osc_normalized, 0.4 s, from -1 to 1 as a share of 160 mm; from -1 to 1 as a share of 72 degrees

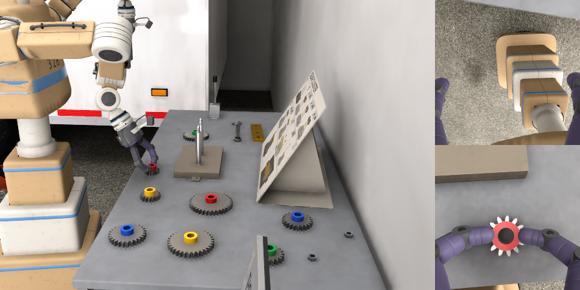R 391 -257 16, 51 -15 -85, -29 -96 0, 23, tips 0 -21 130, 0 18 130. L 314 147 254, 0 0 -100, 0 -100 0, 126, tips 0 75 146, 0 -74 147. Base. Camera 427 -1492 562, 11 93 -36, 99 -12 1

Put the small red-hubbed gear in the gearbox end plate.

[0.018, 0.009, 0.208, 0.000, 0.001, -0.010, 0.88, 0.000, 0.000, 0.000, 0.000, 0.000, 0.000, 0.000, -0.003, 0.000, 0.000, 0.000, 0.000, -1.00, 0.000, 0.000, 0.000, 0.000, 0.000, 0.000, 0.000, 0.000, 0.000]
